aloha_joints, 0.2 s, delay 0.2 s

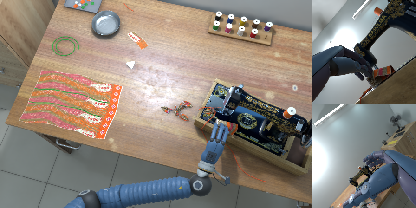R joints 51 40 -21 127 -121 52 -77, 661 -102 496, 14 99 -6, 99 -14 0, 116, tips 15 -27 139, 23 111 142, 6 111 142, -11 111 137. L joints 29 18 -22 95 -71 -60 73, 884 357 121, 71 61 -35, -29 -21 -93, 0, tips 15 -40 143, 23 -46 142, 6 -44 143, -10 -42 138. Torso joints 324. Camera 512 181 1337, 15 31 -94, 86 -50 -2
[0.503, 0.307, -0.383, 1.657, -1.234, -1.051, 1.272, 0.00, 0.015, -0.040, 0.143, 0.023, -0.046, 0.142, 0.006, -0.044, 0.143, -0.010, -0.042, 0.138, 0.885, 0.702, -0.365, 2.208, -2.115, 0.911, -1.348, 1.00, 0.015, -0.027, 0.139, 0.023, 0.111, 0.142, 0.006, 0.111, 0.142, -0.011, 0.111, 0.137, 0.324]

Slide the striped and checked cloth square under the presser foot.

[0.571, 0.222, -0.378, 1.587, -1.222, -1.259, 1.114, 0.00, 0.016, -0.050, 0.142, 0.021, -0.040, 0.140, 0.006, -0.041, 0.141, -0.010, -0.042, 0.138, 0.885, 0.702, -0.365, 2.209, -2.116, 0.911, -1.348, 1.00, 0.015, -0.027, 0.139, 0.023, 0.111, 0.142, 0.006, 0.111, 0.142, -0.011, 0.111, 0.137, 0.325]
